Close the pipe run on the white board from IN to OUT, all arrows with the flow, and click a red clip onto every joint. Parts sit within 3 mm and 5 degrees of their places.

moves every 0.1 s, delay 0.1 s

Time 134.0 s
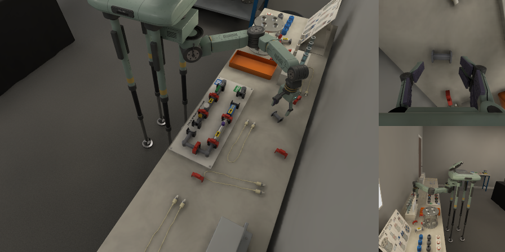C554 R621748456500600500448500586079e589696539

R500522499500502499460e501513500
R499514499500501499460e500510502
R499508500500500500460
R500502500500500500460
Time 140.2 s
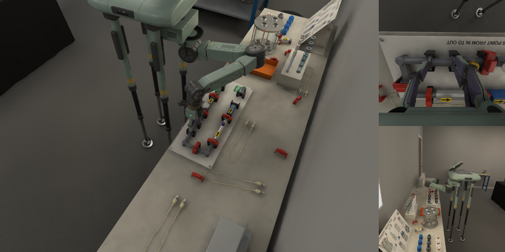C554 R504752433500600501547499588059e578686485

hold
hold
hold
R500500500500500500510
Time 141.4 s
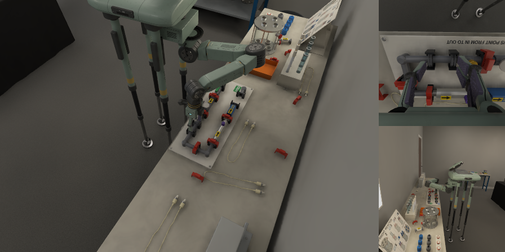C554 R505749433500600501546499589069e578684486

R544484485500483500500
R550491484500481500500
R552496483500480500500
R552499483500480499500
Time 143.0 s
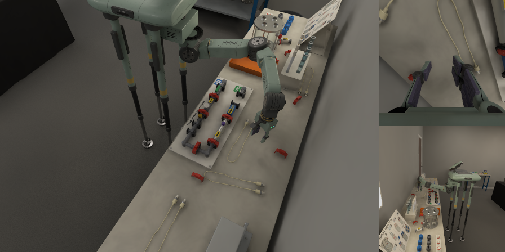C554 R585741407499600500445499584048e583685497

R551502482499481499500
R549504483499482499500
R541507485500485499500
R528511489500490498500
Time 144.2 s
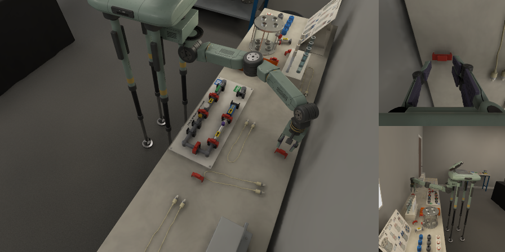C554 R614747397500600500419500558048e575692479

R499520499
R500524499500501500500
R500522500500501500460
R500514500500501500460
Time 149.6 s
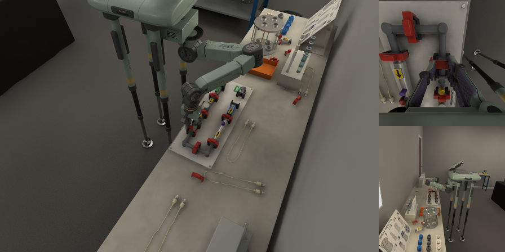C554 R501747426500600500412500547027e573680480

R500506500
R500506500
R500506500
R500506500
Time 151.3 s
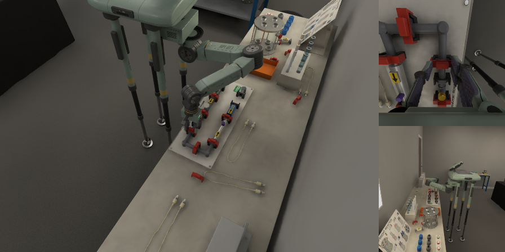C554 R501751426500600500412500547042e573682479

R503477482
R504481466
R506488452500501500500
R507494447
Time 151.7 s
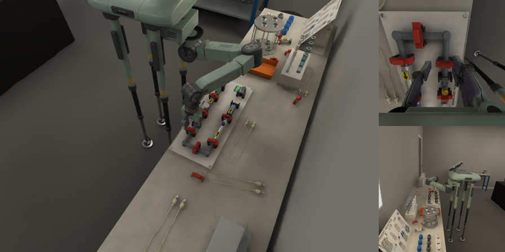C554 R502743419500600500412500547048e571679477

R507498445500501500500
R507499443
R507501443
R507501442499501499500
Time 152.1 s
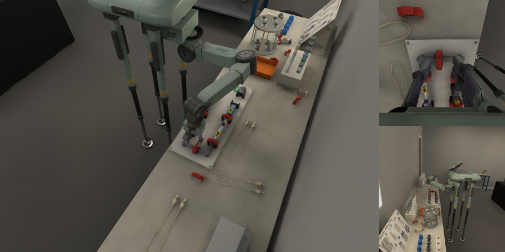C554 R504741397500600501413499548048e562681466

R507503443
R507504444499501500500
R506508454499501500500
R504511466
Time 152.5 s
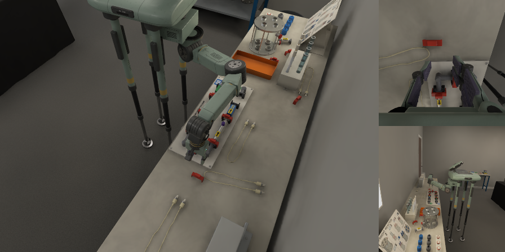C554 R507742374500600501413499549048e549685453

R502511481
R501509493
R501506499
R500505500
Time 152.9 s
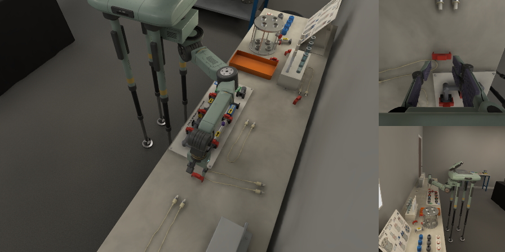C554 R508746365500600501413499550048e542689448

hold
hold
R500500500
hold
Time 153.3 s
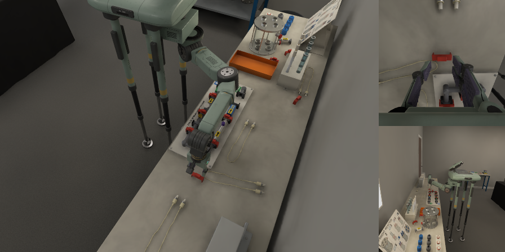C554 R508747365500600500413500550048e542689448

R500502500
R500511500
R500520500500499500500
R500524500
R500520500499499500460
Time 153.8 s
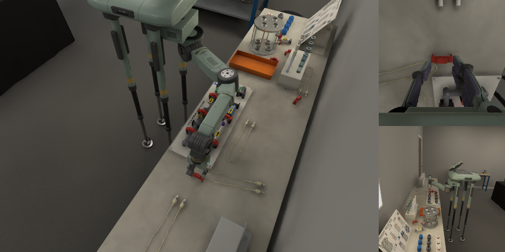C554 R508752365500600500413500549048e542691448

R500514500499500500460
R500508500500500500460
R500503500500500500460
R500500500500500500462
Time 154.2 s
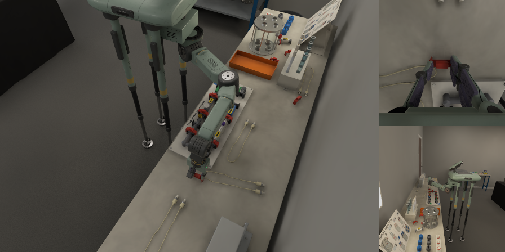C554 R508757364500600500413500549034e543694448

hold
R500500500
hold
hold
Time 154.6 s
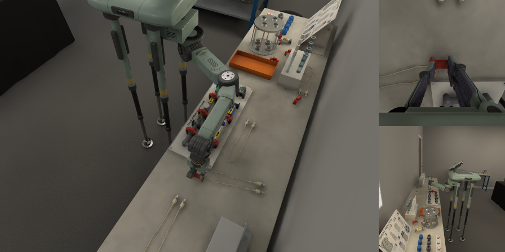C554 R508757365500600500413500549027e543694448

hold
R500488500
R500474501
R500460507
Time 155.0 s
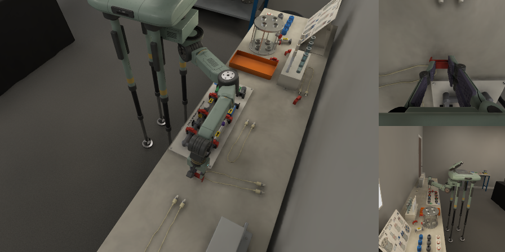C554 R508754365500600500413500549027e543694448

R500456516
R500460531
R500471543
R500482551501499500500
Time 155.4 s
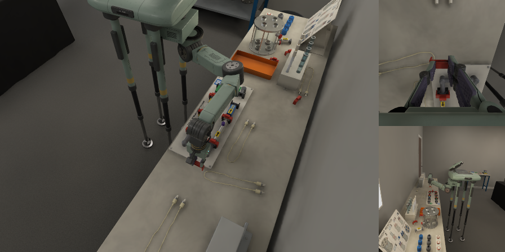C554 R508738373501600499413501549027e548684453

R500488556
R500494558
R500497558
R499500557e528498533
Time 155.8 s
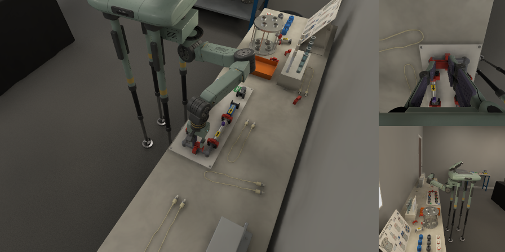C554 R508734396501600499413501548027e561678466

R499501556502499501500e524497532
R500502556e522497533
R500503557e521497535
R499506557e520500535
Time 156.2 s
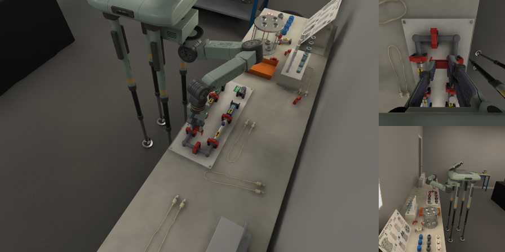C554 R508734419500600499412501548027e571676480

R499511553
R499517540
R499521526
R500518512
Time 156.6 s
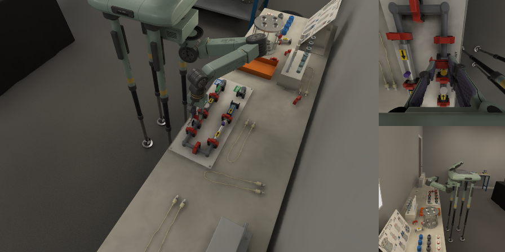C554 R508739438500600500412500548027e578676493

R500512504
R500507500500499500500
R500504500
hold
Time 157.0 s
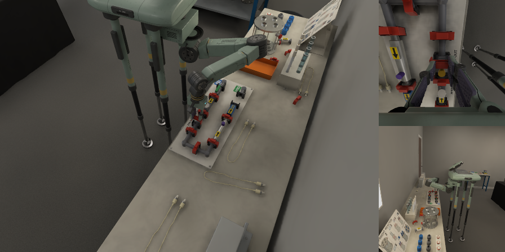C554 R508744439500600500412500547027e580678494

hold
hold
R499501500
R499503500
R500504500499501500500
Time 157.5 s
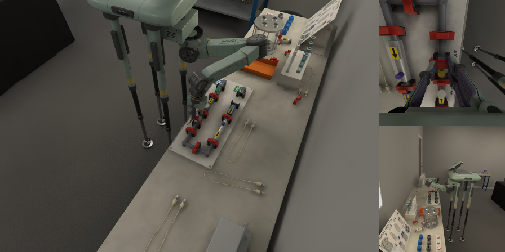C554 R508744440500600500412500547027e580679494

R500505500
R500506500
R500506500
R500506500
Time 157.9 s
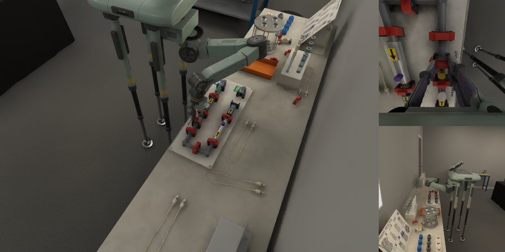C554 R508747440500600499412500548027e580679494

R500506500
R500506500
R500506500
R500506500
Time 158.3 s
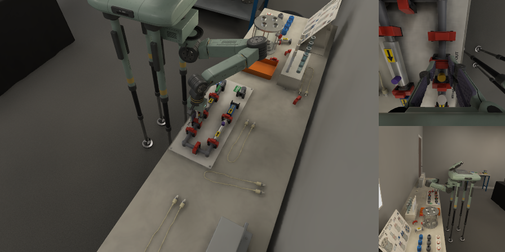C554 R508749440500600499412500548027e580681493

R500506500
R500506500
R500506500
R500507500
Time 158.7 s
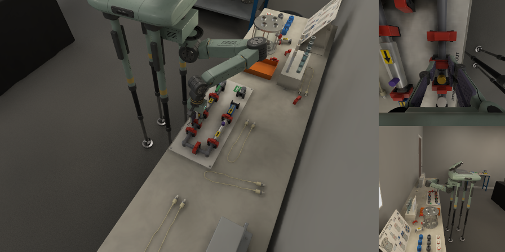C554 R508751440500600499412500548027e580681493

R500509500
R500512500
hold
hold
R500506500501500501515
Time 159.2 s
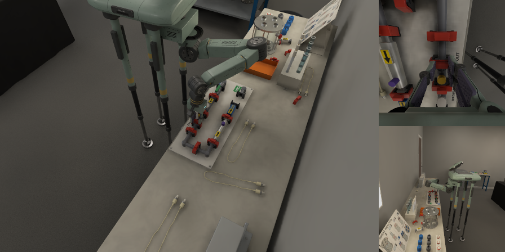C554 R508751440500600499412501548027e580682493

R500501500
R500499500
R500497500
R501489500
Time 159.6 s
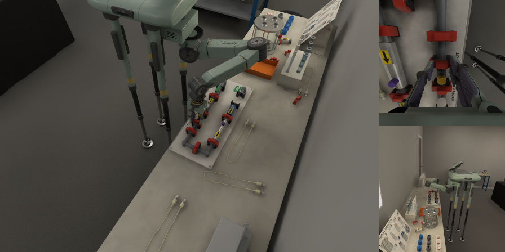C554 R508751439500600500412500548041e580682493

R504480501499499500506
R517477506500496500500
R533481511500492500500
R546488514500489500500
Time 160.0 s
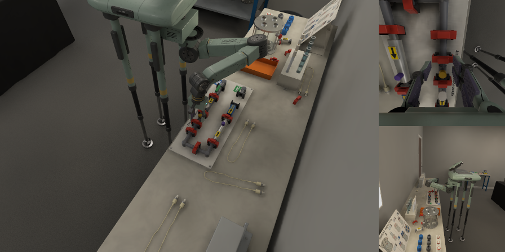C554 R510745440500600499411500546048e581679497

R553493517500487500500
R555497518501486500500e511508555
R555499518501486499500e507509551
R554501517500487499500
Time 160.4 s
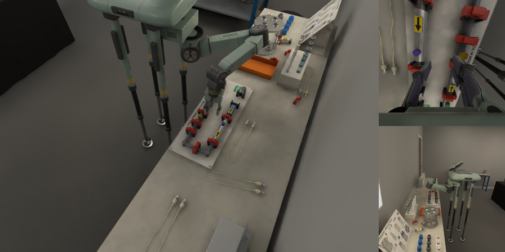C554 R531741447499600499404499529048e586680519

R554501517500487499500
R556500518500486500500
R555500517501486499500
R554500517501487499500
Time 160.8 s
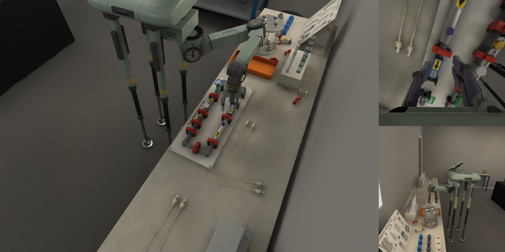C554 R553741454499600499401499511048e587684539

R555500517500487499500
R555500518500486500500
R555501518500486500500
R554501517500487499500
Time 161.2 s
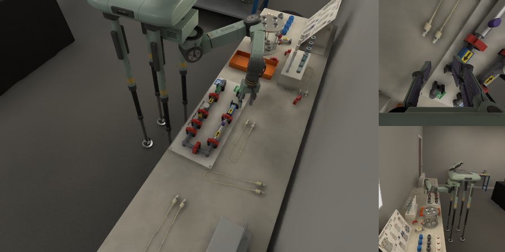C554 R576741461499600499400499491048e584686552

R555500517500487499500
R554499517501486499500
R555500517501486499500
R556500517500486499500
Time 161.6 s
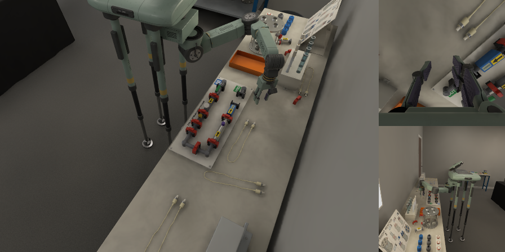C554 R598741469499600500404499472048e583687558

R555500517500486499500
R555500517500486499500
R554500516500487499500
R554500517500487499500
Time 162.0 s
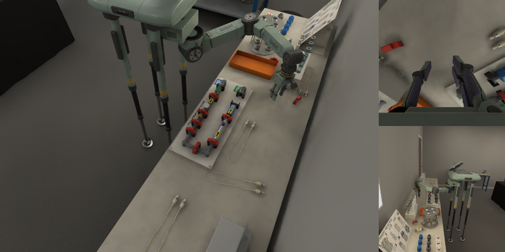C554 R621741476499600500411499454048e583687557

R555501517500486499500
R554502516500487499500
R553504516500487499500
R545507513500489499500
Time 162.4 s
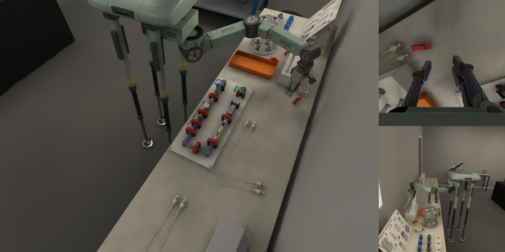C554 R643742483499600500422499438048e585689552

R533510509500493499500
R519510504500496499500
R506509500
R500506498
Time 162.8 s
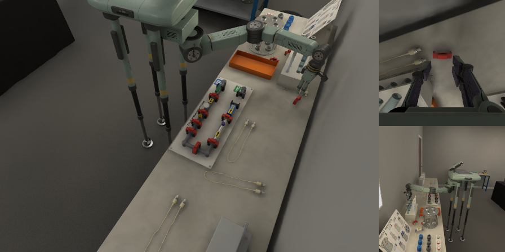C554 R658745488499600499430499429048e587691544

R500504499
R500502499
hold
hold
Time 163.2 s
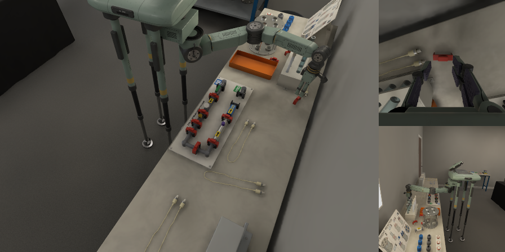C554 R658747488500600499430499429048e587692544

hold
R499510499
R498521498501501500500
R499525498
R500520498500501499460
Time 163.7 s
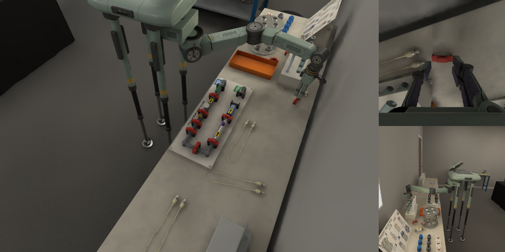C554 R657751487500600500429500429048e588694545

R500513500500501499460
R499508500500500500460
R500503499500500500460
R500501499500500500463
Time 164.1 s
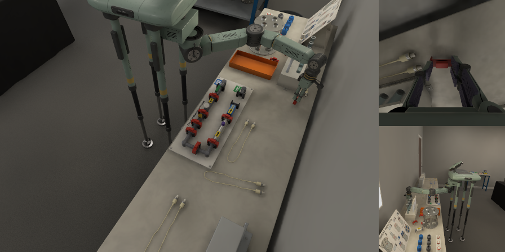C554 R657757487500600500429501430037e588697545

R500500500
hold
hold
hold
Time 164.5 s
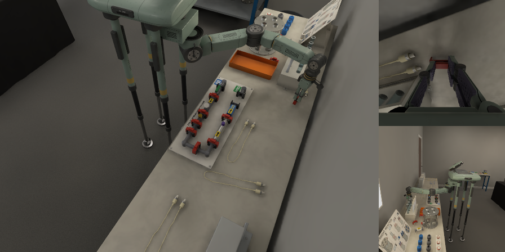C554 R657757487500600500429501430027e588697545

R500487500
R499474500
R493459497500504500500
R484456493500508500500
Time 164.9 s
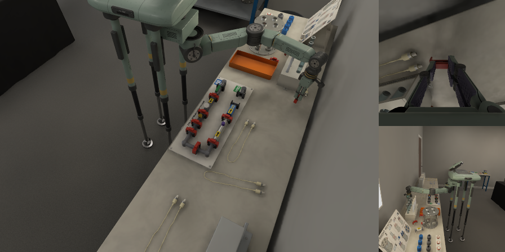C554 R657752487500600500429501430027e588695545

R471460487500511500500
R459472482500513501500
R452483479500514501500e495492513
R448489477500515501500e496496511
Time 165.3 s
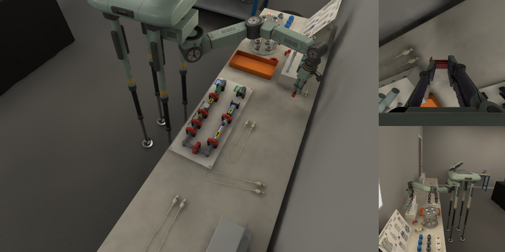C554 R646737482501600500419501441027e585686548

R446495477500515501500
R447498477500515501500
R448500477500515501500
R447500476500515501500
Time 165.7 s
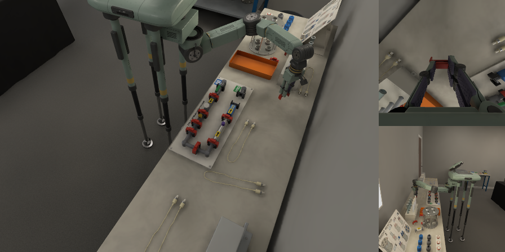C554 R625734473501600500409501459027e584684553

R448500476500514501500
R447500476500515501500
R447501476500515501500
R447501476500515501500
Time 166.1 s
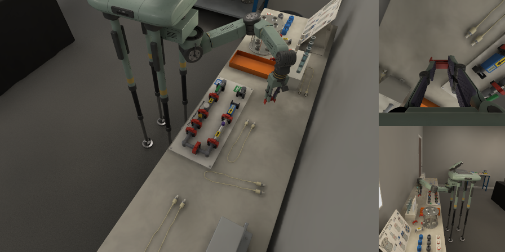C554 R603734463501600500402501479027e584683551

R447500476500515501500
R447500477500515501500
R446500477499515501500
R448500477499515501500
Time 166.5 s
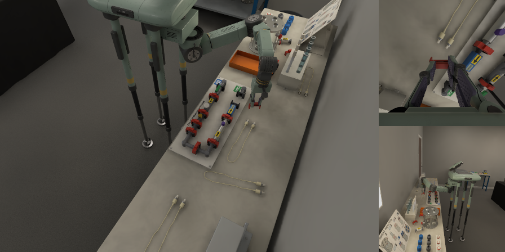C554 R581734454501600501400501500027e585682543

R448500476500515501500
R447500476500515501500
R446500477500515501500
R448500478500514500500
